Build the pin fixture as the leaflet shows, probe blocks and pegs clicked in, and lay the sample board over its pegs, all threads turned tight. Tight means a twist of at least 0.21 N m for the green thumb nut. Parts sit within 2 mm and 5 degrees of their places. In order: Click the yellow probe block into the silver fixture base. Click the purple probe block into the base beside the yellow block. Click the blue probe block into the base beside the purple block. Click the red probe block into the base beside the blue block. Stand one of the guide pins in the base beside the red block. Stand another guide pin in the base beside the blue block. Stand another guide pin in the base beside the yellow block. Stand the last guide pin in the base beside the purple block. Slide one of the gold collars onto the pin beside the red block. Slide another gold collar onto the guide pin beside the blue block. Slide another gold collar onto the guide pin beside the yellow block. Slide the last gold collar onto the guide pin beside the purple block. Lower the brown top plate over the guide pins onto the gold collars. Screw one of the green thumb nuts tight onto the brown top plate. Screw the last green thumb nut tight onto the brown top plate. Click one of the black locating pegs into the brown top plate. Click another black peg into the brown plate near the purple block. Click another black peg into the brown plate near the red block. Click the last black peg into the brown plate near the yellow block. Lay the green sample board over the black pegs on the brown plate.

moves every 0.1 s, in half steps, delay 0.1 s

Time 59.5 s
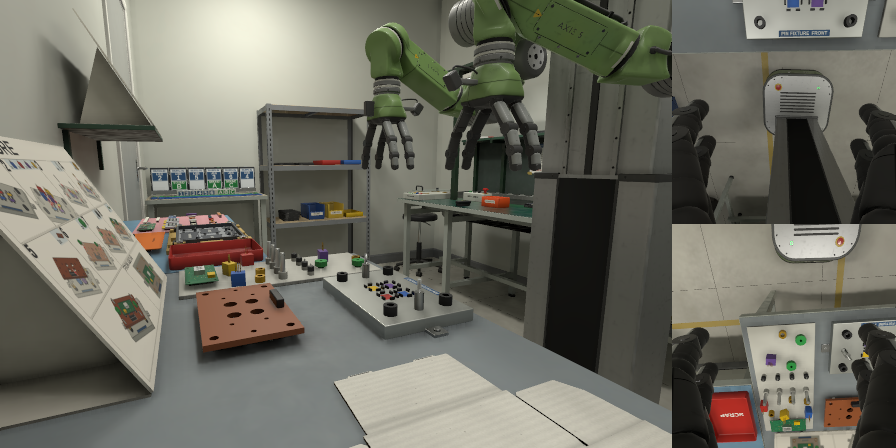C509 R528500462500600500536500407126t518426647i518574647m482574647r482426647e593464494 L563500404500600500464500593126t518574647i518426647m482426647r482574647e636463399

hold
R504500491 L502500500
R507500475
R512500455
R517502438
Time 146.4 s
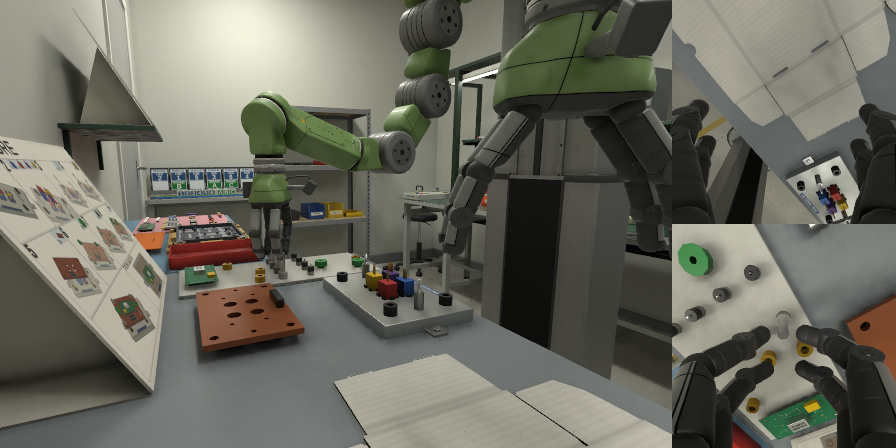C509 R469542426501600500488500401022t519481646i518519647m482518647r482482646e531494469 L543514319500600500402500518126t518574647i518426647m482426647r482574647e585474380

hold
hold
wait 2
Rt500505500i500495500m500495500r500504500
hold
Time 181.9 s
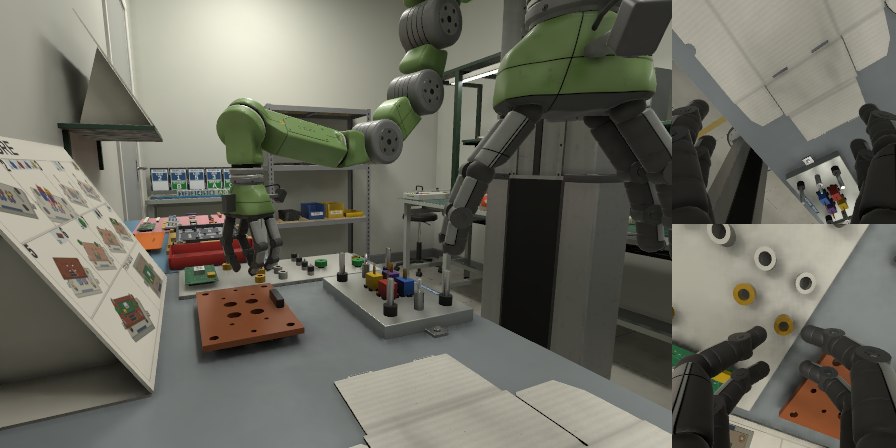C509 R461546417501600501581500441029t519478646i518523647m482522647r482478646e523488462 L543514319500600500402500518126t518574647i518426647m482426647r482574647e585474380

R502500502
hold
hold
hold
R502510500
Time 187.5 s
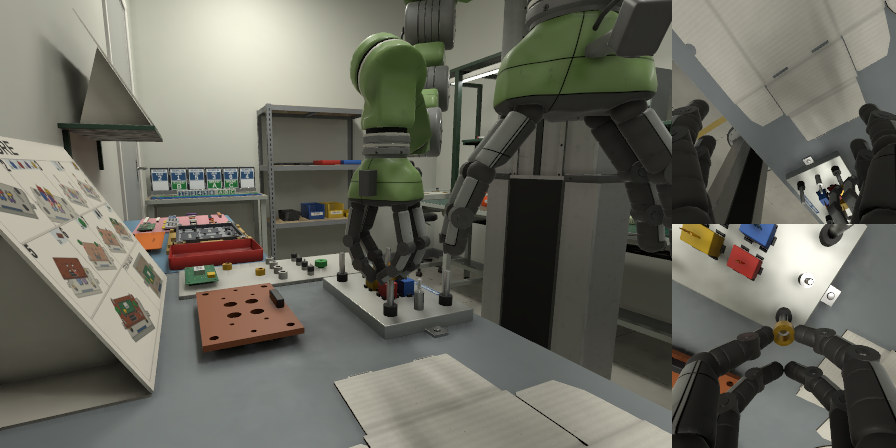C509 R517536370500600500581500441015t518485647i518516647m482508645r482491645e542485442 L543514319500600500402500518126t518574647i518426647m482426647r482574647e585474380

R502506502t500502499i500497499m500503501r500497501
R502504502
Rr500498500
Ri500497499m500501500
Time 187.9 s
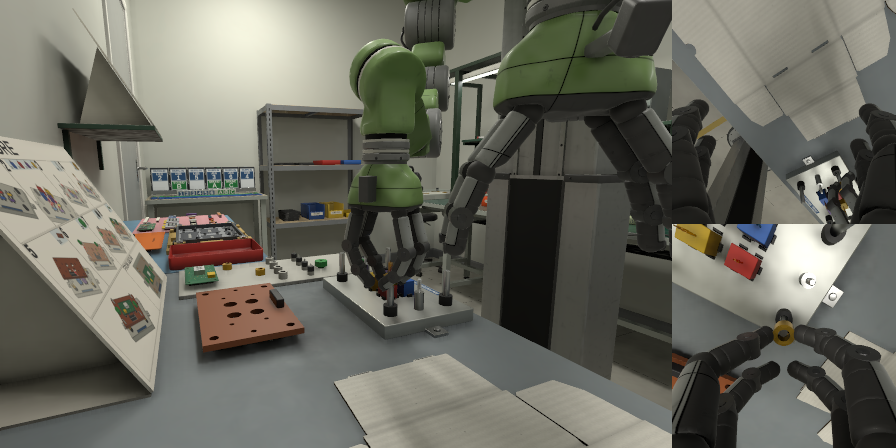C509 R517537370500600500581500441015t518485647i518516647m482511646r482488646e542485442 L543514319500600500402500518126t518574647i518426647m482426647r482574647e585474380

hold
R502504502t500504498i500494498m500498499r500502499
R502518502t500506498i500492497m500496498r500505498
R500528502t500507498i500490497m500494498r500506498
R500530502t500509497i500487495m500492497r500508497
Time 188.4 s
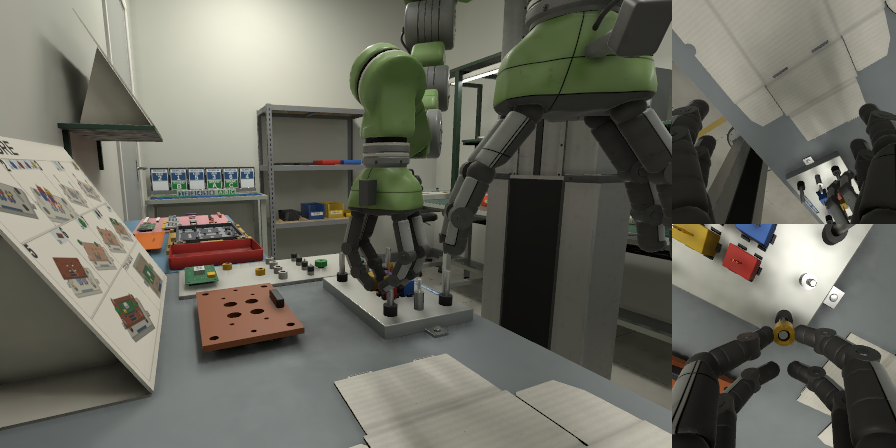C509 R517539370500600500581500441015t518485646i518516647m482510645r482489645e542486442 L543514319500600500402500518126t518574647i518426647m482426647r482574647e585474380

R502526502t500508497m500495498r500505498
R502518502t500506498i500491497m500499500r500501500
R502512502t500504499i500493498m500501501r500499501
Rt500503499i500494498m500503501r500497501
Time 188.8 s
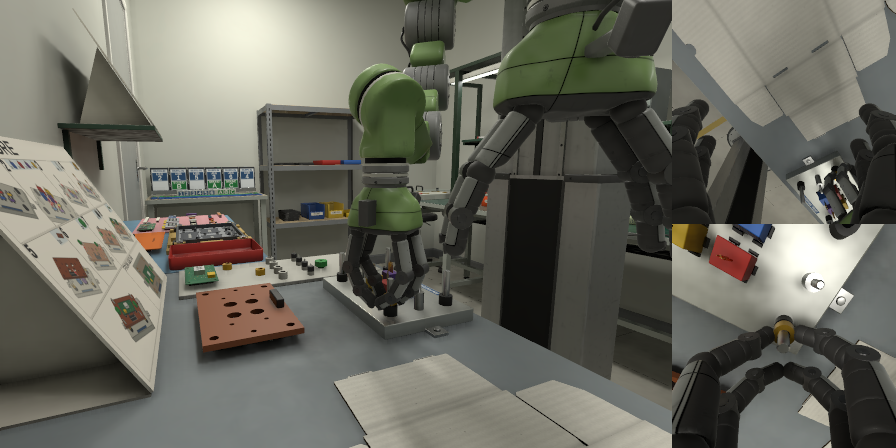C509 R517545370500600501581500441014t518486646i518515647m482506644r482492644e542487442 L543514319500600500402500518126t518574647i518426647m482426647r482574647e585474380

Ri500495499m500503501r500497501
Rt500503499i500496499m500503501r500497501
Rt500502499i500497499m500503501r500497501
R499500504500502500500t500501499i500498499m500501500r500499500
Rt500501500i500499500m500499499r500501499
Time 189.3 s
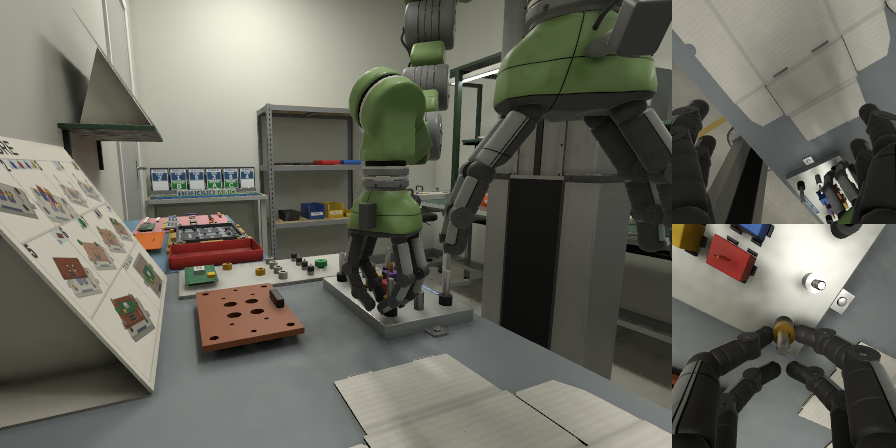C509 R517545369500600500581500441015t518485647i518516647m482510645r482489645e542487442 L543514319500600500402500518126t518574647i518426647m482426647r482574647e585474379

Rt500499500i500501500m500499499r500501499
Rt500498500i500501500m500501500r500499500
R502498502t500497500i500502500m500502500r500498500
Rt500497500i500503500m500503500r500497500
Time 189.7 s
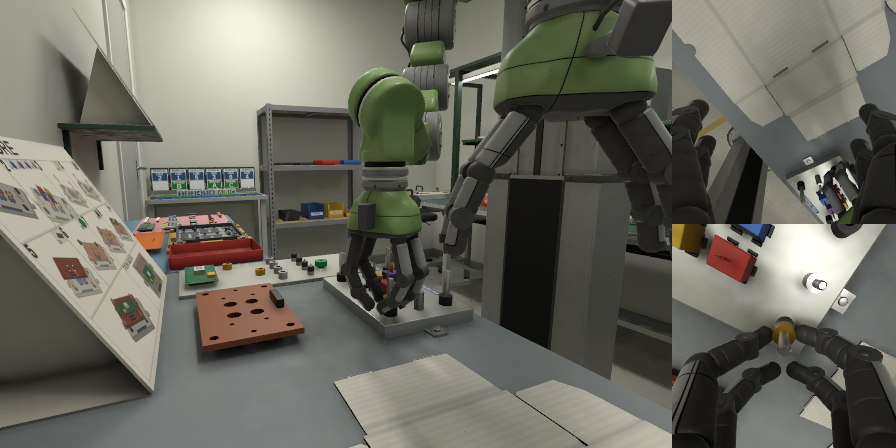C509 R517546370500600501580500440019t518483647i518518647m482510645r482488645e542487442 L543514319500600500402500518126t518574647i518426647m482426647r482574647e585474380

R502486502498502500500t500495500i500506500m500510501r500492501
R502468502i500504500m500510502r500491502
R502452502m500509502
R502444502m500505501r500496501
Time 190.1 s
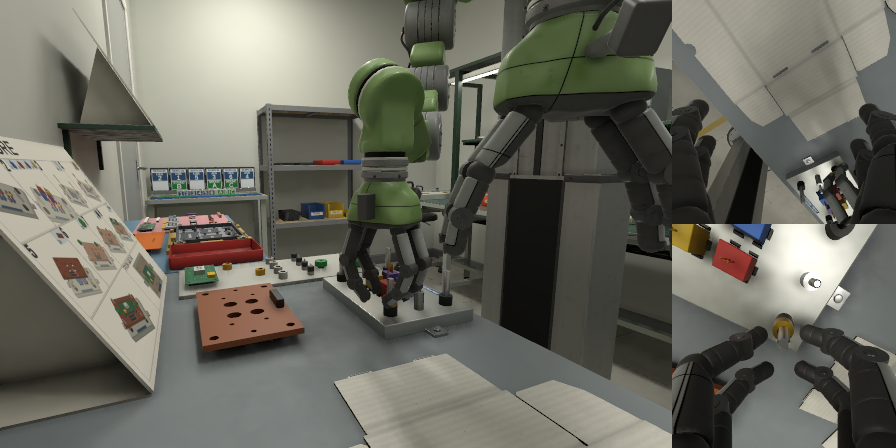C509 R517540370500600499580500439028t518478647i518522647m482520646r482480646e542486443 L543514319500600500402500518126t518574647i518426647m482426647r482574647e585474380

R488448516r500498500
R465460537
R443480561502500500500r500499500
R425496577
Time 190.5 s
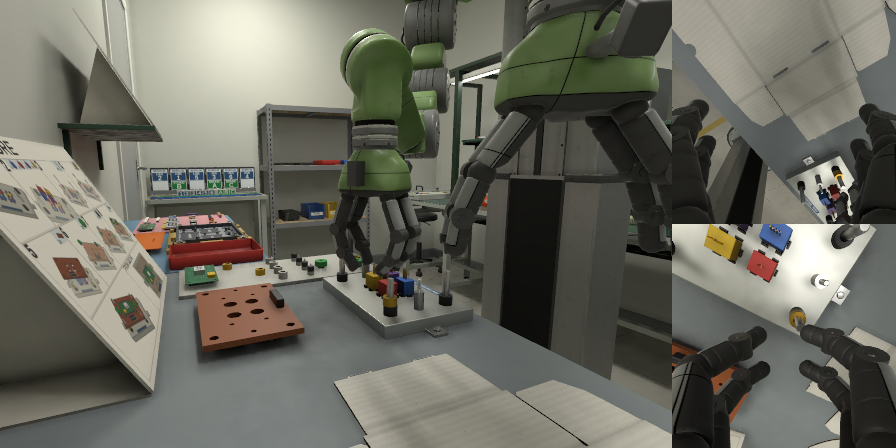C509 R512532374500600499580500439029t518478647i518522647m482522647r482478646e541486444 L543514319500600500402500518126t518574647i518426647m482426647r482574647e585474380

R419510586
R417514588
R417514586
R417516588
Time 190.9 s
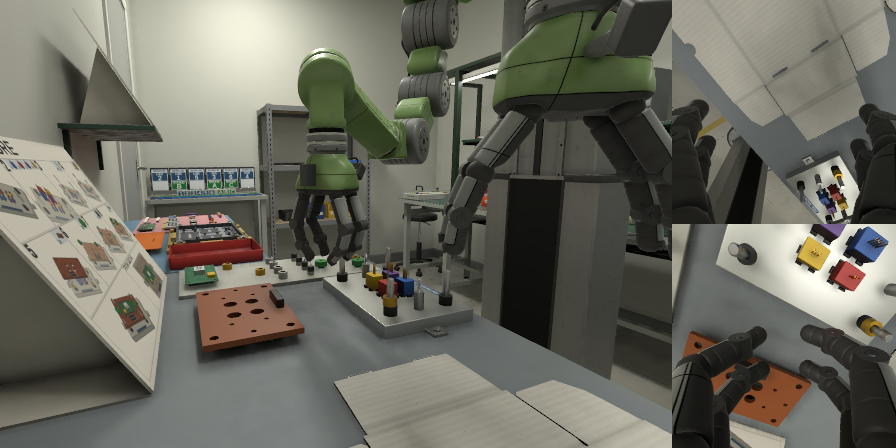C509 R495534391500600500580500440029t518478647i518522647m482522647r482478646e537489454 L543514319500600500402500518126t518574647i518426647m482426647r482574647e585474379

R417516588
R417514586
R417514586
R417516588
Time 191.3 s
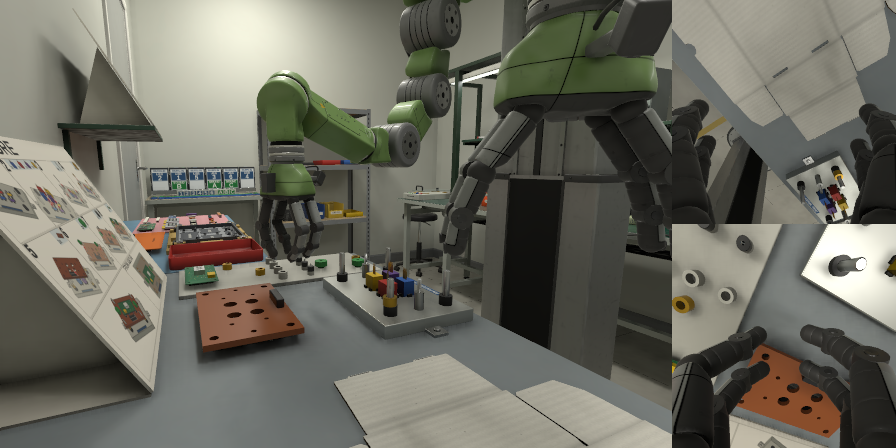C509 R478537409500600500580500440029t518478647i518522647m482522647r482478646e532490461 L543514319500600500402500518126t518574647i518426647m482426647r482574647e585474379

R422518583
R429522576500498502500
R444526559
R463530539
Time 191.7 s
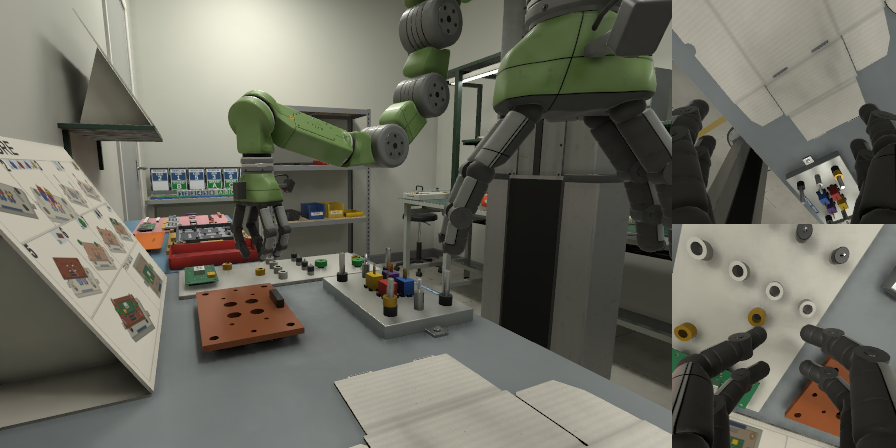C509 R462542425500600499580499440029t518478647i518522647m482522647r482478646e527490467 L543514319500600500402500518126t518574647i518426647m482426647r482574647e585474379

R483526519
R496512507
R502502502
hold
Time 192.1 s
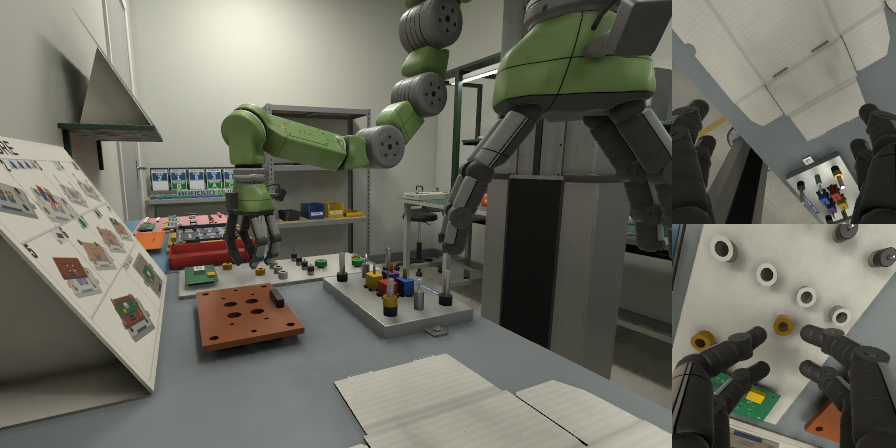C509 R458546428500600500580500440029t518478647i518522647m482522647r482478646e525491468 L543514319500600500402500518126t518574647i518426647m482426647r482574647e585474379

hold
hold
R502512502
R500524502
R500528500
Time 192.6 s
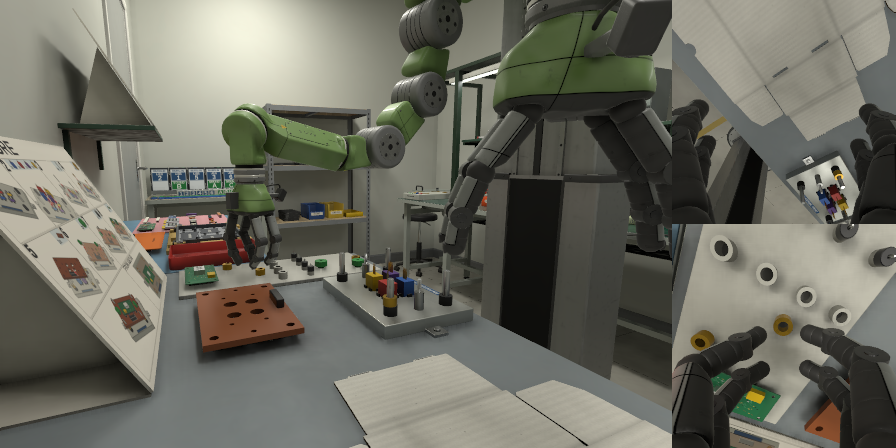C509 R458547428499600500580500440029t518478647i518522647m482522647r482478646e525491468 L543514319500600500402500518126t518574647i518426647m482426647r482574647e585474379

R500524500
R502514500
hold
hold
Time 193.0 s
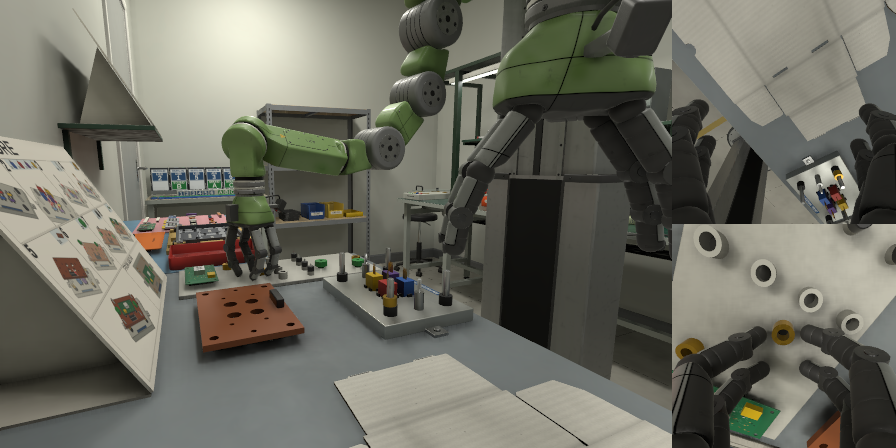C509 R458552428500600500580500440028t518478647i518522647m482522647r482478646e525491468 L543514319500600500402500518126t518574647i518426647m482426647r482574647e585474379

hold
Ri500501500
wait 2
Rt500505500i500495500m500495500r500505500
hold
Rt500505500i500495500m500495500r500505500
Rt500504500i500494500m500495500r500504500
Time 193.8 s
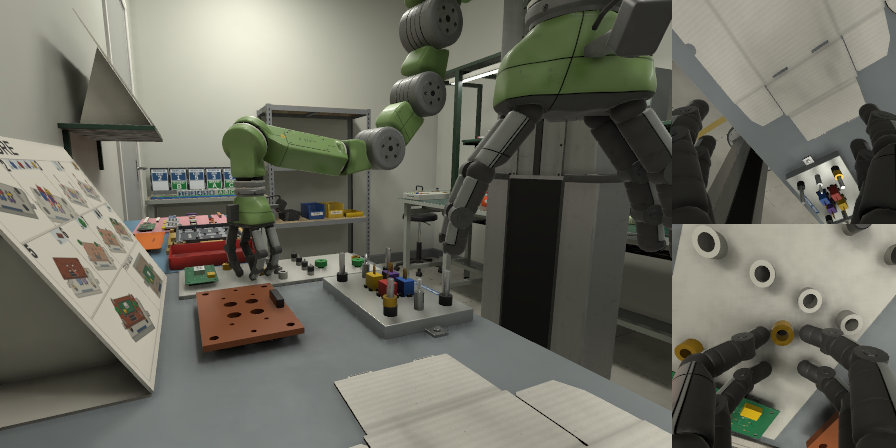C509 R458552428500600500580500440023t518481647i518521647m482519647r482481647e525492468 L543514319500600500402500518126t518574647i518426647m482426647r482574647e585474379

Rt500503499i500495499m500495499r500504499
Rt500510497i500485495m500486495r500514495
Rt500516493i500475489m500478489r500522490
Rt500517493i500476489m500480490r500520490
